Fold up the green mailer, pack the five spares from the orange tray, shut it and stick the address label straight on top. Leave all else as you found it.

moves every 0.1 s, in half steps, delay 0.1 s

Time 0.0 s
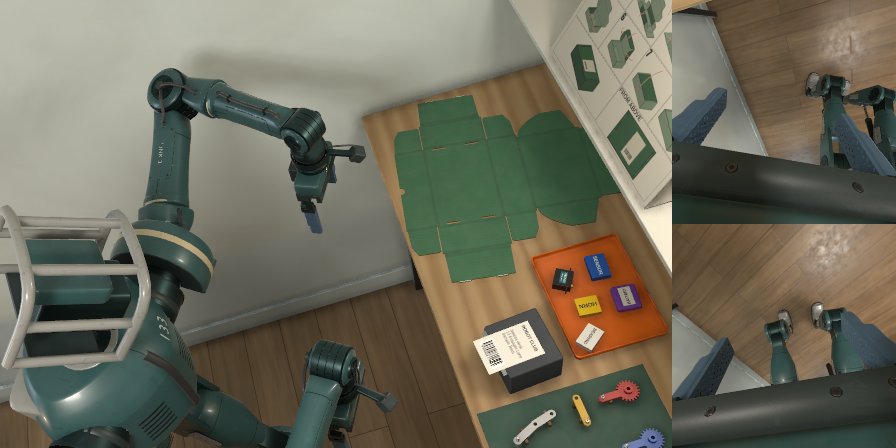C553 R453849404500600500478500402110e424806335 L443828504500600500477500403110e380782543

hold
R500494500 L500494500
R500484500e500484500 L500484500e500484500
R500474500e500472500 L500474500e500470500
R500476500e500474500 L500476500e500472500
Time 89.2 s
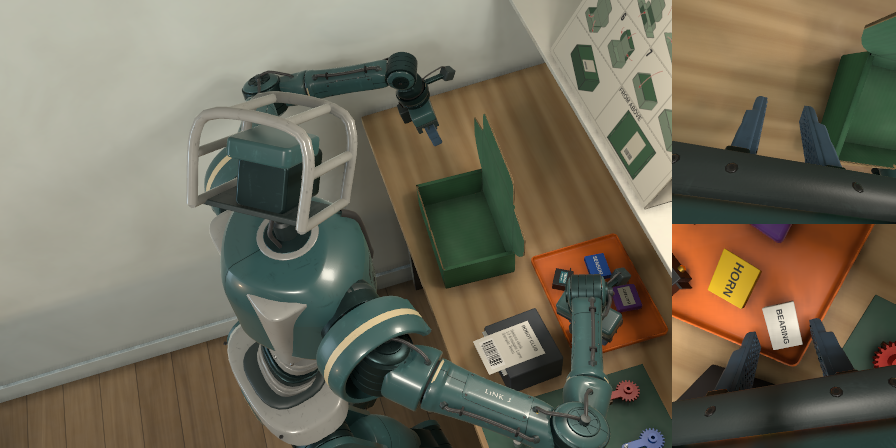C553 R566887458513598516578500437051e541817377 L499868576525597500519495402035e412826580

R505522504
R504522502
R501514502
hold
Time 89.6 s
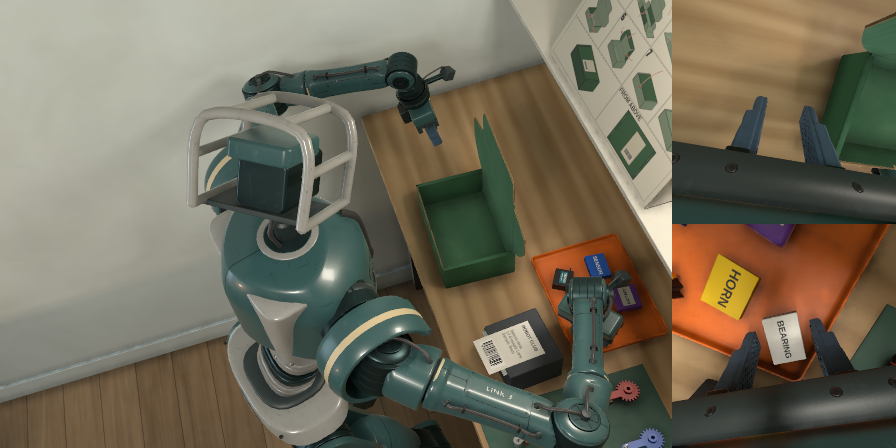C553 R567893459513598516578500437051e542819380 L499868576525597500519495402035e412826580

hold
R500500500500500500472
hold
hold
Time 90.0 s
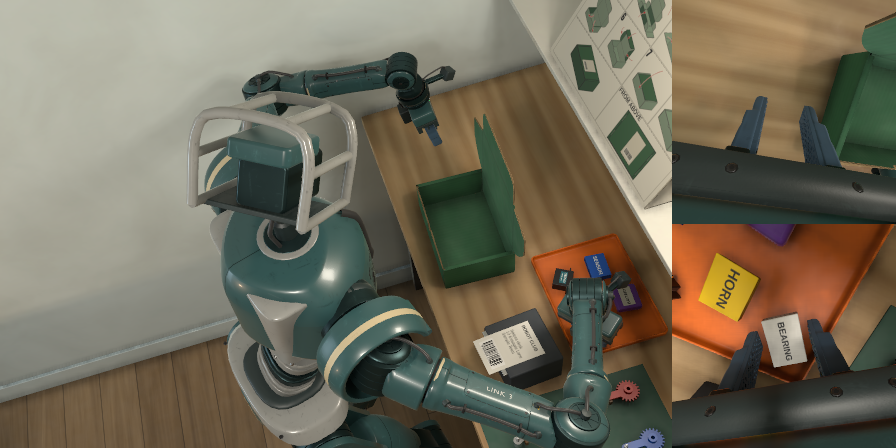C553 R567893459513598516578500437043e542819380 L499868576525597500519495402035e412826580

hold
hold
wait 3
R497472499
R491440501
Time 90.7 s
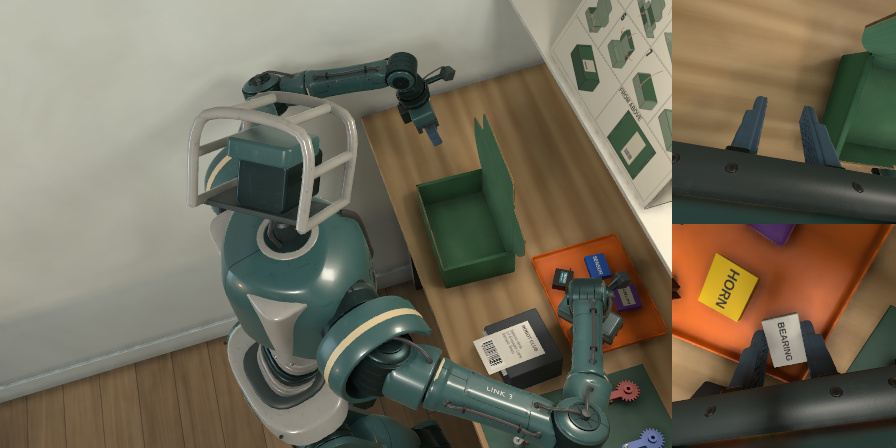C553 R567893459513598516578500437034e542819380 L499868576525597500519495402035e412826580

R471414505
R448404509500504500500
R432404518500508500500e506464499
R423410526500512500500
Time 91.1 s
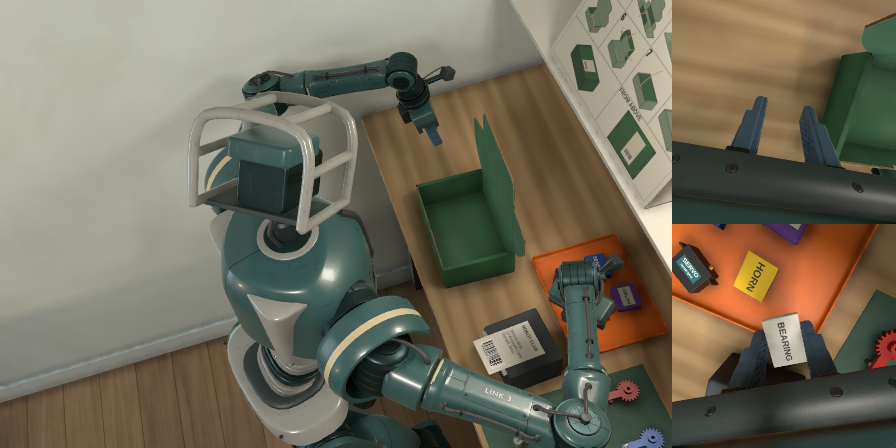C553 R560876460514598516577500436034e542814377 L500868576525597500519495402035e412826580

R413426538500518500500
R408446553502524499500
R407472567502528499500
R410494580501532497500e524504622
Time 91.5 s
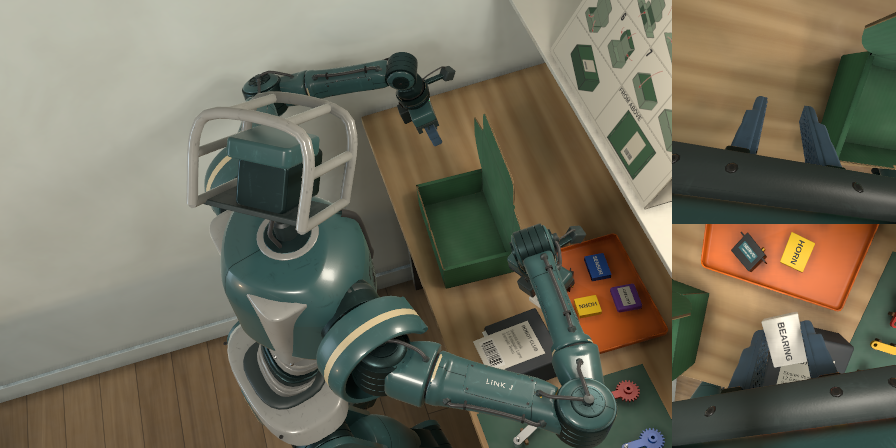C553 R539859470517597515566499425034e547809391 L499868575525597500519495402035e412826580

R420512590502532496500e512508638
R430524595502532496500
R443534602503530498500
R452536606503528498500
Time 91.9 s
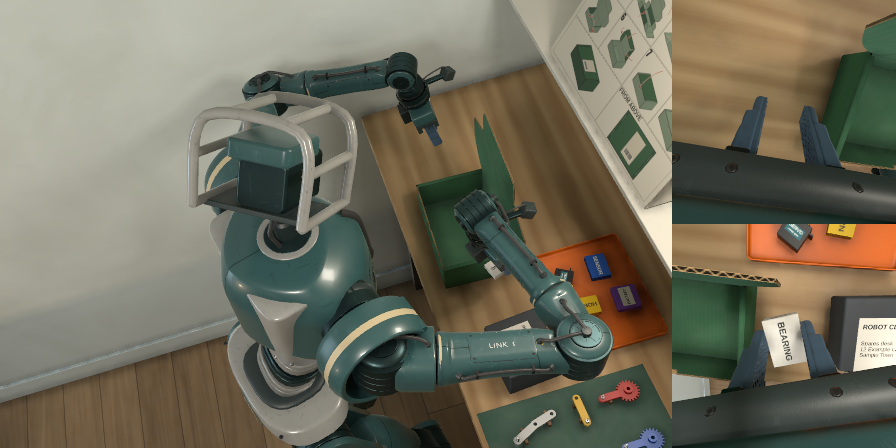C553 R522863489523597510546499411034e547813422 L499868576525597500519495402035e412827580

R462536611503526498500
R473534614503524498500e452516613
R484530617502520499500e445506605
R495524623502516499500
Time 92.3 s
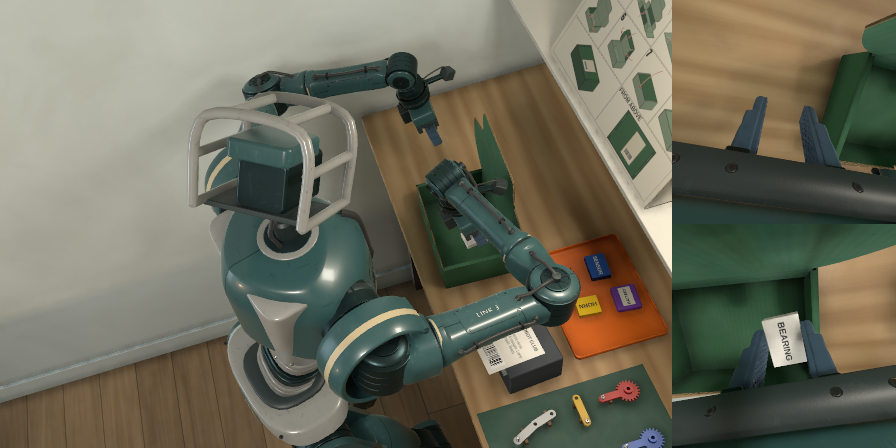C553 R515870514526596506528499404034e536817448 L499868575525597500519495402035e412827580

R503516623503512498500
R509514617503510498500
R512532585503506498500
R512556549
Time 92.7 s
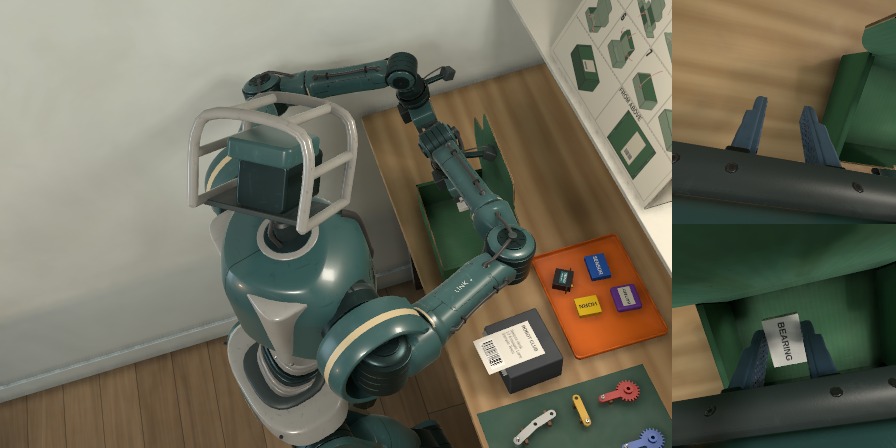C553 R515874537527596504519499402034e524817463 L499868576525597500519495402035e412827580

R511572519502500499500
R508574507
R507560500
R503538498e495512499
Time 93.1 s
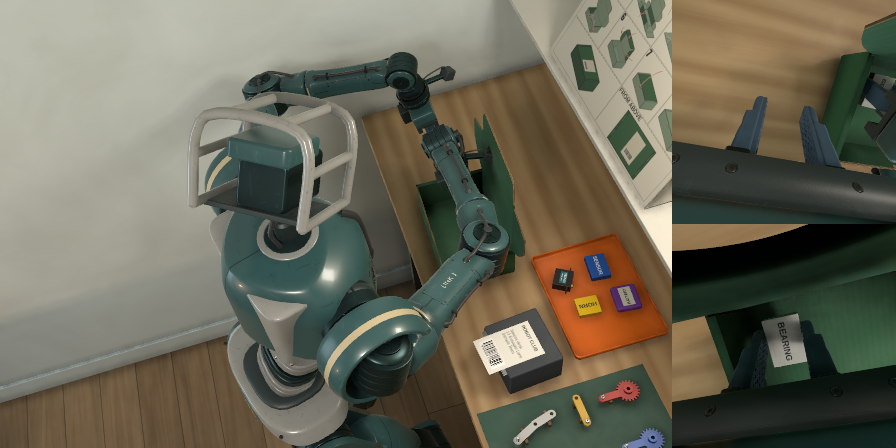C553 R516888543527596504518499402034e516824468 L500868575525597500519495402035e412827580

R503518498
hold
R500502500
R500500500
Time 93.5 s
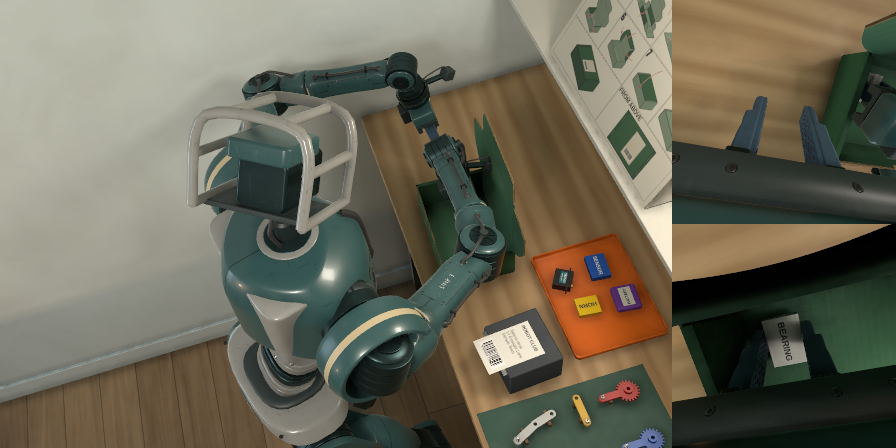C553 R516893543527596505518500402034e515825468 L499868576525597500519495402035e412826580

hold
hold
hold
R502498499
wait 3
R500500500500500500510
R500500500500500500509
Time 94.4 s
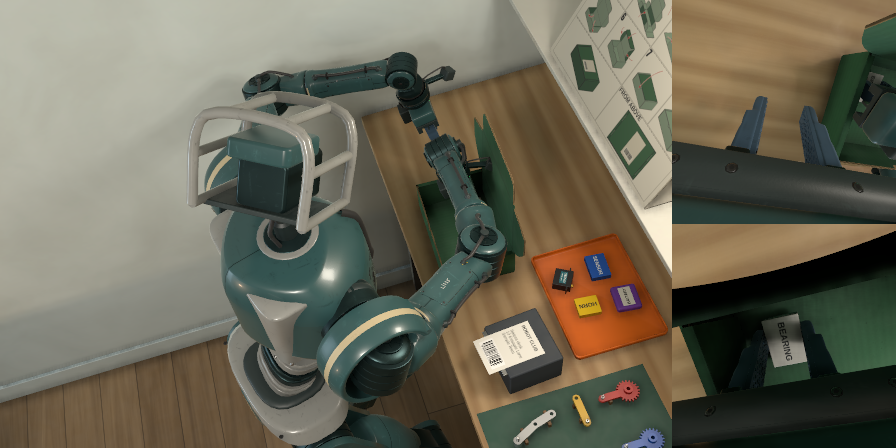C553 R517892543527596505518500402034e515825468 L499868576525597500519495402035e412826580

hold
hold
R499478498
R493438492
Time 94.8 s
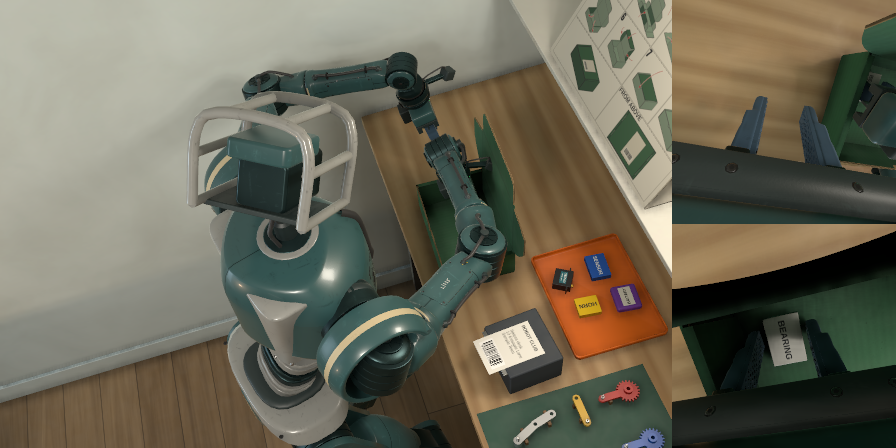C553 R517892543527596505518500402044e515825468 L499868576525597500519495402035e412826580

R489408485500500500510
R486402480e532454488
R481416463500496500500e542458473
R474434434498488501500
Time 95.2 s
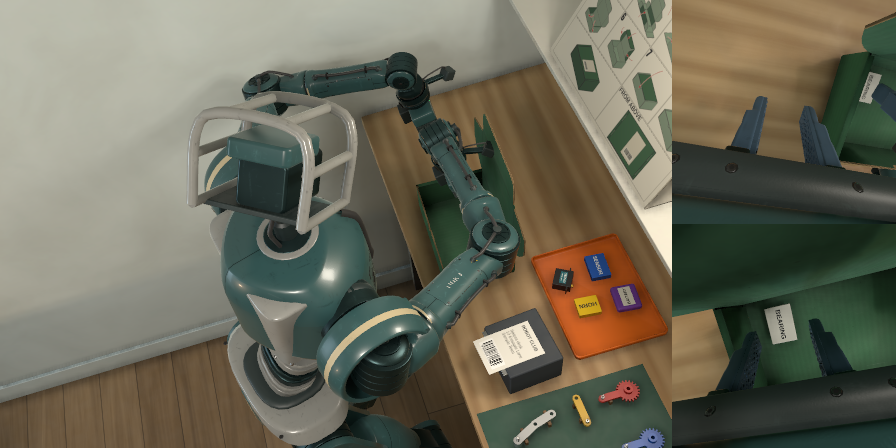C553 R515875540528596505519500402054e521818465 L499868575525597500519495402035e412826580

R480452410498480501500
R499466394498474501500
R520478390498472501500
R533486389498468501500e564490387
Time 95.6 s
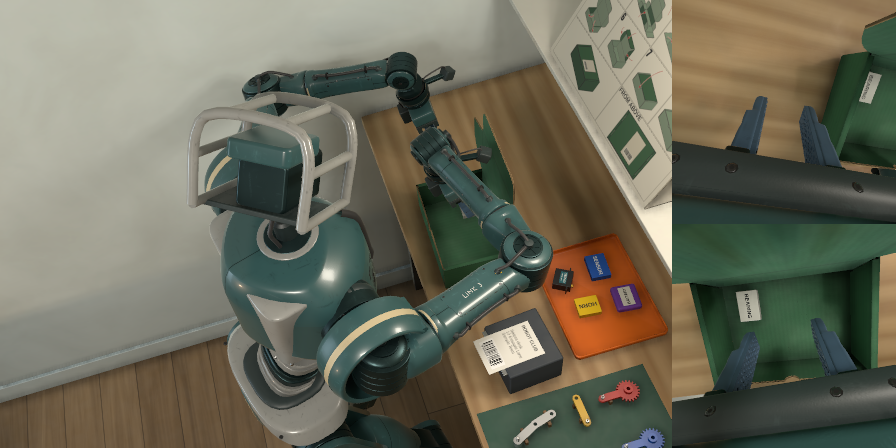C553 R512863519526596510535500406054e538814446 L499868576525597500519495402035e412827580

R541494391498466501500e555490379
R547500393498464501500e542496372
R553504396498464501500e532498362
R560508399498462501500e518492358
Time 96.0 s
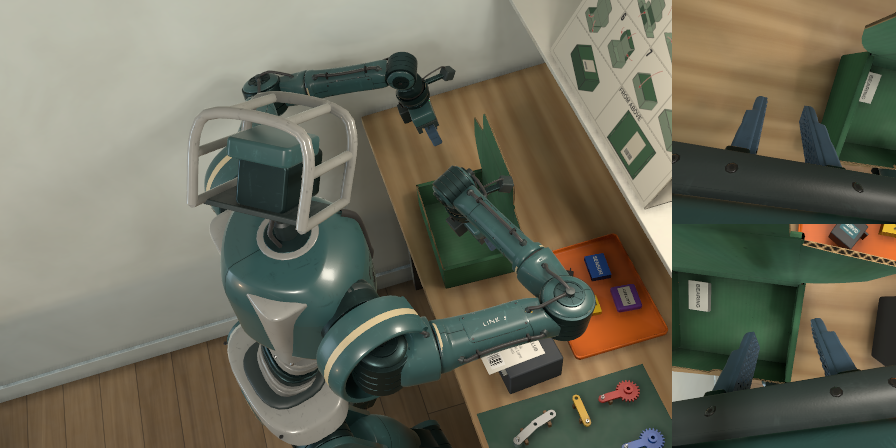C553 R522862496523596517558501418054e548812418 L499868576525597499519495402035e412826580

R565514405498460501500
R572520413498458501500
R578532427498456501500
R585544447498454501500
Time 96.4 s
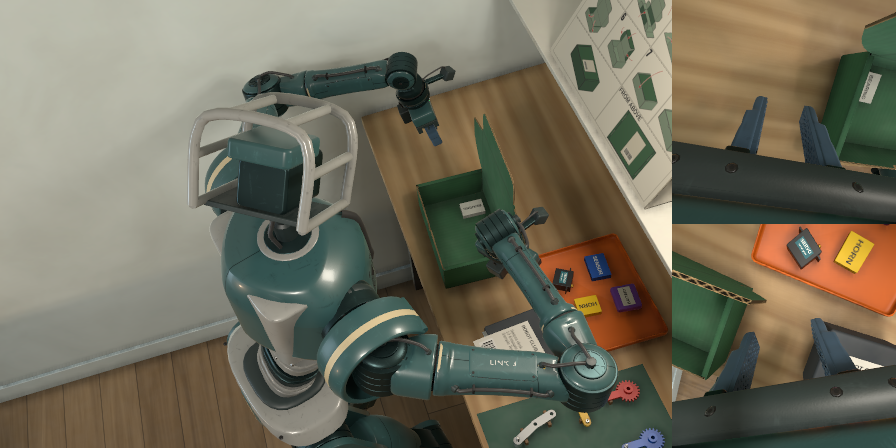C553 R537865476517596523580500440054e546812388 L499868575525597500519495402035e412827580

R582556483497458499500
R570564526499466498500
R551566565500476500500e513526566
R536562590500486500500e514528593
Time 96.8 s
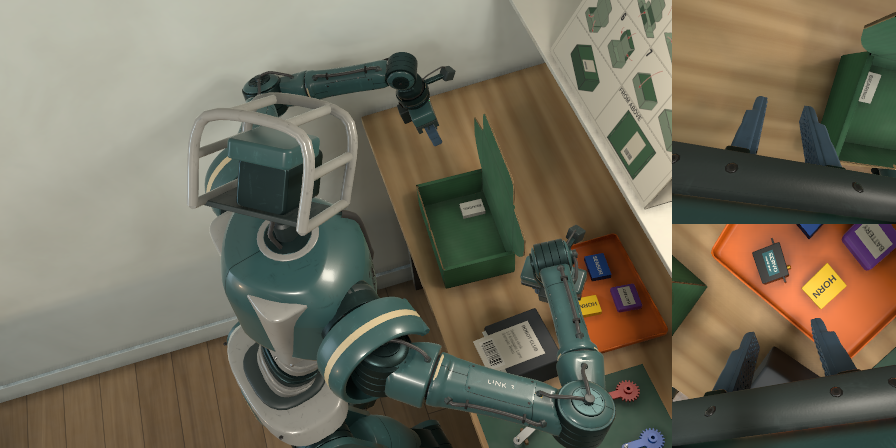C553 R552876475510596526593500462054e545815386 L499868575525597500519495402035e412827580

R517544578e509522580
R505522541501498497500
hold
hold
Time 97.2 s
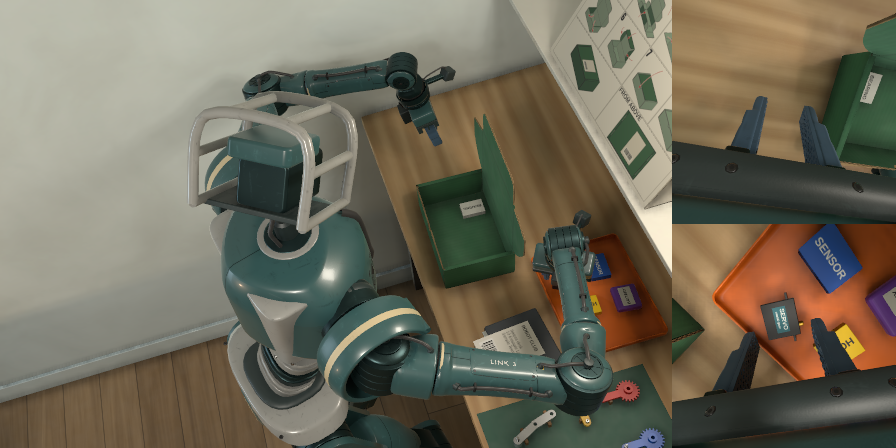C553 R557886489508596526595500469054e547819400 L499868576525597500519495402035e412827580

R498498501500500500500
hold
hold
R502516508500502500500
R506530515
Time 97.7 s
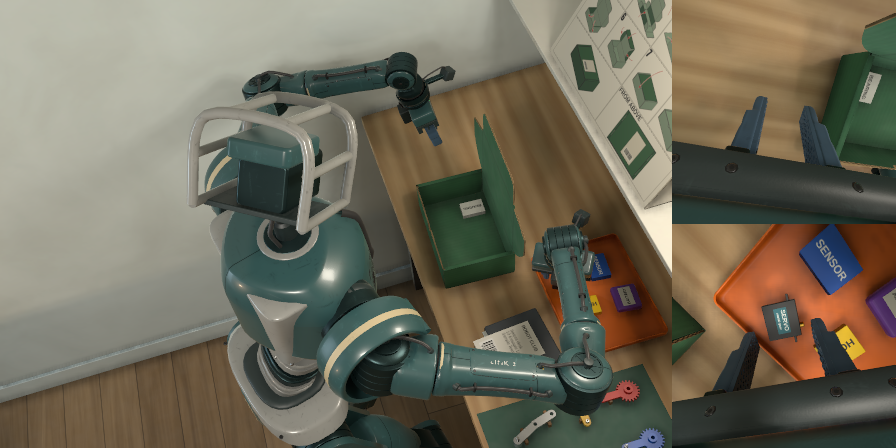C553 R557885489509596526595500469054e547819400 L499868575525597500519495402035e412827580

R506536515500502500500
R503532510
R500520504
hold
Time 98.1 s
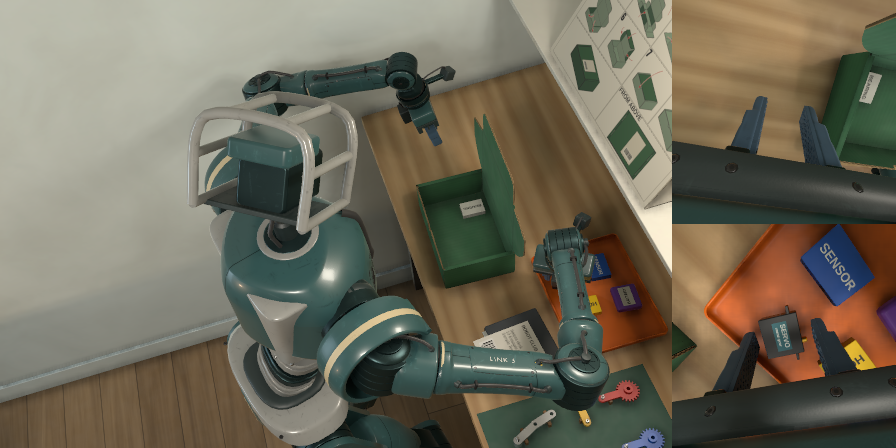C553 R558892492509596526594500467054e546822404 L499868576525597500519495402035e412827580

hold
R500498500500500500467
hold
hold
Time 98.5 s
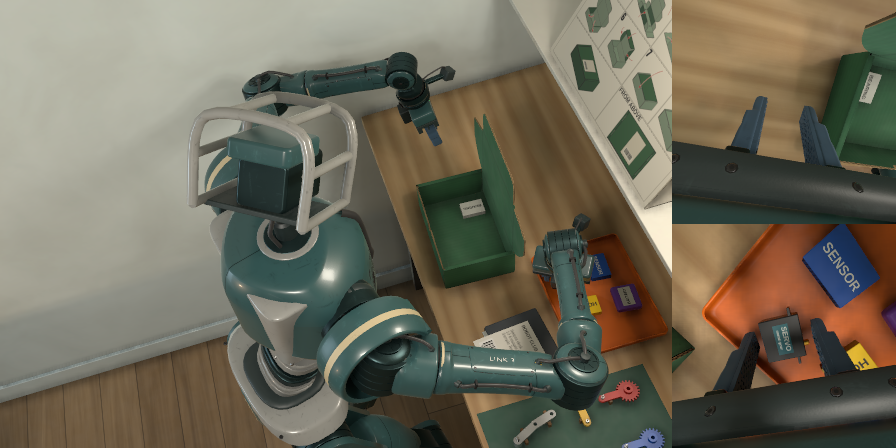C553 R558893492509596526594500467049e546823404 L499868576525597500519495402035e412827580

hold
hold
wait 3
R501476495
R504450484
